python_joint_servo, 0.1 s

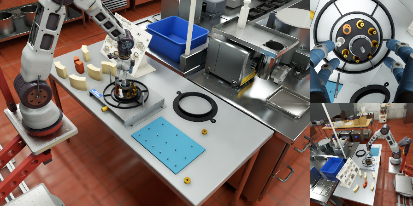R joints 7 21 123 21 35 -57, 732 -6 171, 9 20 -98, 83 52 18, 89, tips 19 -54 146, 18 51 146, -18 51 147, -18 -51 147. Torso joints 432. Base. Camera 31 -988 1012, 52 55 -65, 74 -67 3
arm.servo_j([0.128, 0.358, 2.146, 0.372, 0.610, -1.003])
arm.gripper.move(0.089)
arm.move_thumb(0.019, -0.054, 0.146)
arm.move_index(0.018, 0.051, 0.146)
arm.move_middle(-0.018, 0.051, 0.147)
arm.move_ring(-0.018, -0.051, 0.147)
torso.move(0.432)
base.move(0.000, 0.000, 0.000)

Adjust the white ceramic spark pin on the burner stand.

arm.servo_j([0.187, 0.346, 2.187, 0.566, 0.601, -1.130])
arm.gripper.move(0.073)
arm.move_thumb(0.019, -0.047, 0.146)
arm.move_index(0.018, 0.040, 0.140)
arm.move_middle(-0.018, 0.039, 0.141)
arm.move_ring(-0.018, -0.039, 0.141)
